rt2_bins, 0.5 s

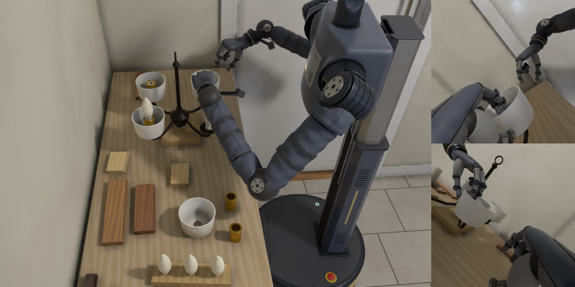R 393 -324 962, 47 24 -85, 76 38 53, 32, tips 15 14 124, 15 79 126, 6 44 74, -10 40 66, -21 39 60. L 446 -117 999, 8 -53 -85, -14 83 -53, 32, tips 15 -23 124, 24 -70 125, 7 -71 125, -10 -42 64, -22 -39 59. Base. Camera 390 1093 1894, 2 -72 -69, -100 -3 0

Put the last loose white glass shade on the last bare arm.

0 128 128 128 128 128 128 170 128 128 128 128 128 128 128 128 128 128 128 128 128 128 128 138 171 156 128 128 144 170 128 128 128 128 128 128 128 128 128 128 129 129 128 128 129 128 128 128
